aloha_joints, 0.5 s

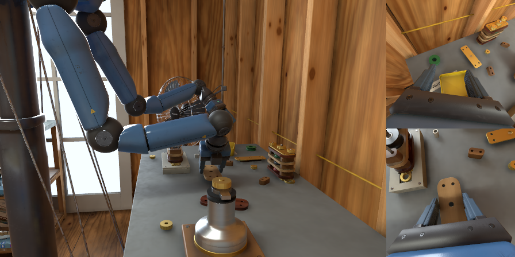R joints -5 10 90 35 -95 100, 500 -54 898, 1 57 -82, 100 -1 0, 57. L joints 20 20 89 38 -82 126, 652 281 997, 58 -43 -69, -61 -79 -2, 70. Torso joints 747. Base. Camera 312 -972 1227, 13 97 -20, 99 -14 0
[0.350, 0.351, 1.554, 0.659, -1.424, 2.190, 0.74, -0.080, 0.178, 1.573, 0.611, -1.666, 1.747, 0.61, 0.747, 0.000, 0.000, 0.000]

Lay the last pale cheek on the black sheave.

[0.350, 0.351, 1.553, 0.659, -1.424, 2.190, 0.74, -0.268, 0.157, 1.855, 0.596, -1.778, 2.046, 0.50, 0.747, 0.000, 0.000, 0.000]
